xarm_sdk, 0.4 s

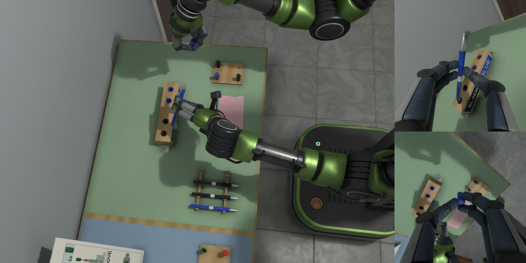R 653 -144 200, -3 -5 -100, -76 -64 6, 0, tips 0 -11 145, 12 11 147, -12 2 144. L 674 7 130, 80 -52 -31, -53 -37 -76, 4, tips 0 11 145, 12 -10 146, -12 -9 146. Base. Camera 481 443 1145, 12 -32 -94, -99 -12 -9
right.set_servo_cartesian([652.9, -143.6, 199.5, 176.8, -1.0, -49.9])
right.set_gripper_position(0)
right.move_thumb(0.0, -10.6, 144.7)
right.move_index(11.5, 11.1, 146.6)
right.move_middle(-11.5, 1.9, 143.6)
left.set_servo_cartesian([673.8, 6.8, 129.9, -111.9, -34.6, -110.2])
left.set_gripper_position(26)
left.move_thumb(0.0, 11.4, 144.8)
left.move_index(11.5, -9.9, 146.5)
left.move_middle(-11.5, -9.2, 146.2)
base.move(0.0, 0.0, 0.0)

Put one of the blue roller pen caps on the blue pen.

right.set_servo_cartesian([714.7, -100.3, 245.0, 175.7, -1.5, -49.9])
right.move_thumb(0.0, -5.8, 143.0)
right.move_index(11.5, 1.7, 142.8)
right.move_middle(-11.5, 1.5, 143.5)
left.set_servo_cartesian([705.6, -30.7, 129.7, -105.8, -68.6, -102.0])
left.set_gripper_position(0)
left.move_thumb(0.0, -3.8, 138.0)
left.move_index(11.5, 2.1, 141.2)
left.move_middle(-11.5, 3.6, 140.4)
base.move(0.1, -0.1, 0.0)
